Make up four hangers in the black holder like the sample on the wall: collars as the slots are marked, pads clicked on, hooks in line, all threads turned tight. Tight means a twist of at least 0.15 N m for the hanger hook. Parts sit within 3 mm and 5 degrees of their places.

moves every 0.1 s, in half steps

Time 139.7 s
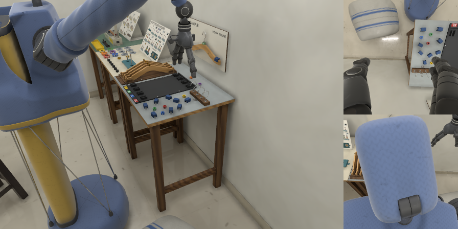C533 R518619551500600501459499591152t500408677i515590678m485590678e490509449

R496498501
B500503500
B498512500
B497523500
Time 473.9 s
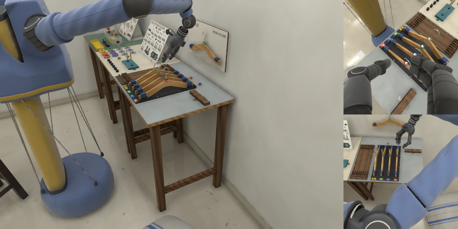C533 R494636632450584520536500593049t500464677i515535678m485535678e469539527

R494502513496440487500e509424621
R494504513497438486500e503430621
R494502513497438486500e490420621
R491502511499438485500e485426613
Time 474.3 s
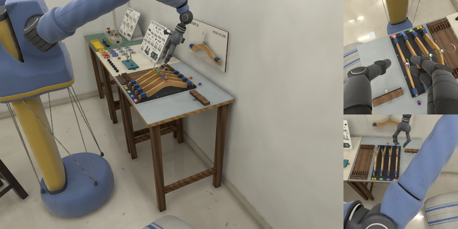C533 R493638634455589497491499600049t500464677i515535678m485535678e468522551

R491502511500436487500e485444594
R491504511502436487500e486458577
R492504513504438488500e487470557
R489504512506438487500e491480537
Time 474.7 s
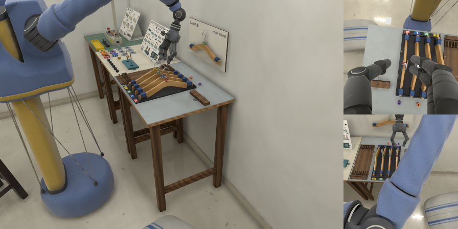C533 R492640636468593481447499585049t500464677i515535678m485535678e465511566

R491504511507438489500e490480527
R491504511509438489500e486476522
R491504511509438491500e485476513
R491504509510438492500e491486497
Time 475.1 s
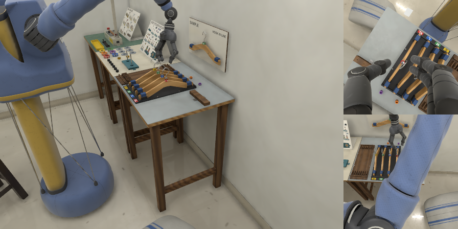C533 R491641639486596477414500551049t500464677i515535678m485535678e462506570

R491504509513438494500e504508475
R491506509513440496500e508514468
R492506509514438497500e512524460
R491506509512438498500e513528456
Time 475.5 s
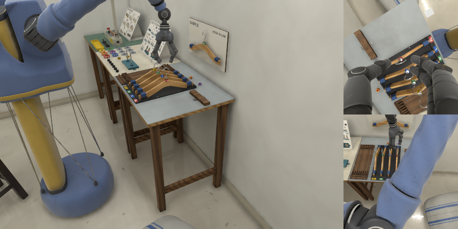C533 R491643640498598482400500507049t500464677i515535678m485535678e462507564

R491506509513438500500e512526454
R493504511513438502500e509524453
R493504511514438504500e516540446
R492506509513440506500e518548446
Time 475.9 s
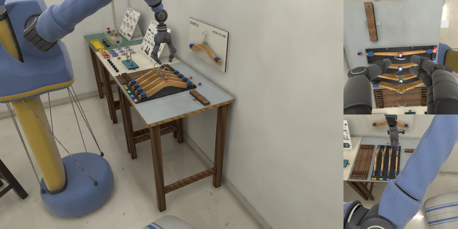C533 R490645643503600492408500462049t500464677i515535678m485535678e464512554

R494506506511442507500
R494504508510448505500
R494502508508460504500e509528472
R496500506506470504500e515540474
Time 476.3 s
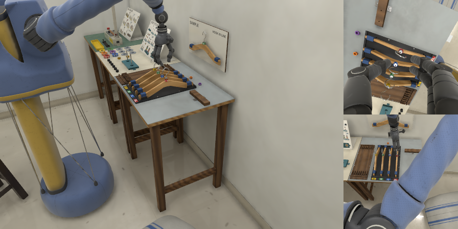C533 R489646644501600499426500432049t500464677i515535678m485535678e466518547

hold
hold
R496498501500500500500
hold
R496498501500502500500t500505500i500495500m500495500
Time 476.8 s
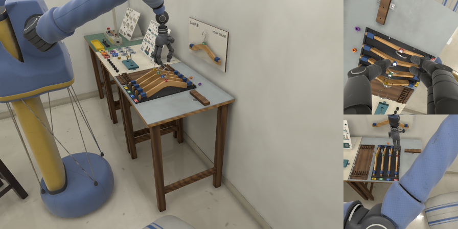C533 R489646644500600500429500429049t500464677i515535678m485535678e467521545

R496504501500510500500t500512500i500488500m500488500
R498512501500520500500t500512500i500488500m500488500
R498520501499528498500t500502500i500499500m500499500
R497520503499532498500t500505498i500497499m500497499
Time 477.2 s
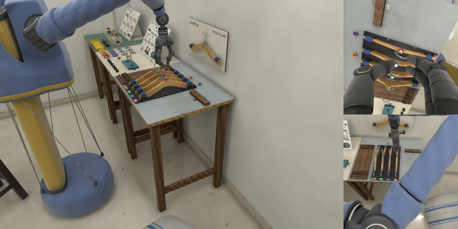C533 R489649644500600500421500439028t500474677i515525678m485524678e468523545

R497518503500528500500t500503500i500496500m500496500
R496512501500520500500t500503500i500498500m500497500
R496504499500510500500t500504499i500497499m500497499
Rt500499500i500501500m500501500
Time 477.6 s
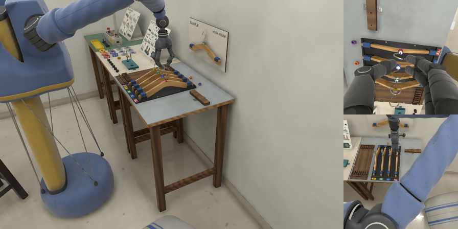C533 R489652644500600500412500452022t500478676i515522678m485522678e469526545

Rt500502500i500498500m500498500
R499498503t500504499i500497500m500497500
Rt500507498i500495499m500495499
Rt500498501i500501501m500501501
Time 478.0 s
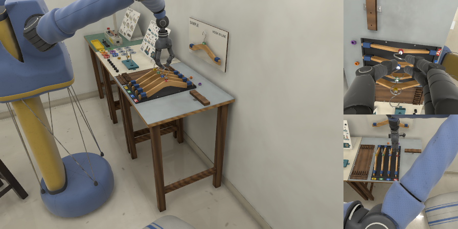C533 R489653644500600500412500452015t500482675i515519677m485519677e470526546

Ri500501501m500502501
hold
hold
R494506500500474500500
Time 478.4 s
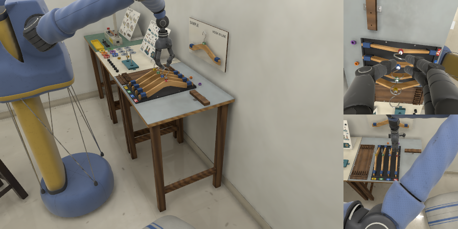C533 R489653644500600500412500452020t500478677i515520678m485520678e470526546

R492518501500450500500
R494528500500462500500
R496532501500492500500e508518506
R501524502499538498500e509522501
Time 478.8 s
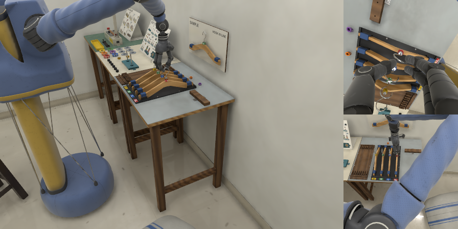C533 R489658644499600500425499434020t500478677i515520678m485520678e471528547

R503510503501578497500e509526495
R503500503501598497500e509528491
R504498501500600500500
R504498501500602500500e508528493
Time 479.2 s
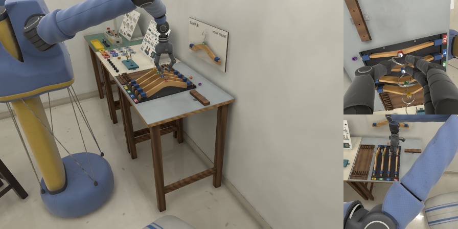C533 R490660644500600500400500492020t500478677i515520678m485521678e472533546

R504498501499600498500
R504498501499600498500
R503498497500600500500e505524490
R501496497500602500500t500501500i500501500
